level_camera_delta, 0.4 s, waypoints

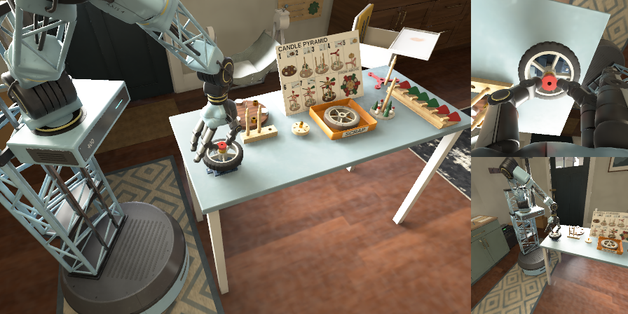R -69 679 761, 0 100 -1, -89 0 -46, 26, tips 0 -26 175, 30 105 172, 0 23 177, -30 94 176. Base. Camera 803, -2 70 71, 100 3 0

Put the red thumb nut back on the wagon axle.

R501504500500550500486t500523491i500503498m500464483r500500500 B500500500
